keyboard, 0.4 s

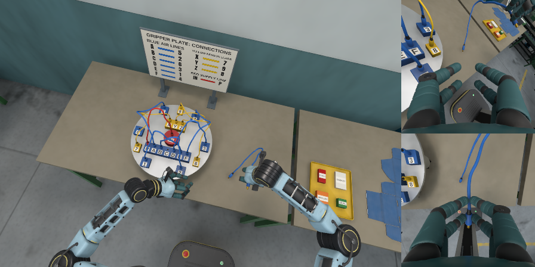R 260 886 216, 3 98 18, 97 2 -26, 0, tips 18 -6 131, 19 10 131, -19 13 131, -19 -10 130. L 3 944 197, 78 58 22, 53 -42 -74, 23, tips 18 20 131, 19 -20 131, -19 -19 131, -19 20 131. Base. Camera 1939, 6 91 41, 100 -7 0

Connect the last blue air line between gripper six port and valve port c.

R> d7 f46 s3 k3 x1 L> d19 f3 s6 k2 e1 j15
